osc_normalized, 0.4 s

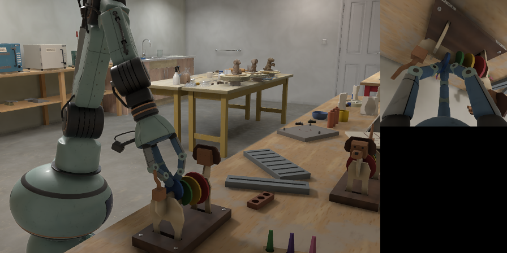R 214 -471 144, 33 -32 -89, 68 74 -1, 1, tips 0 -11 146, 5 5 145, -5 5 144. Base. Camera 140 -1240 452, 14 96 -23, 99 -15 0

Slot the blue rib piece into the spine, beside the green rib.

[0.004, 0.003, -0.090, -0.006, 0.004, 0.000, 0.61, 0.000, 0.000, 0.000, 0.000, 0.000, 0.000, 0.000, 0.000, 0.000, 0.000, 0.000, 0.000]
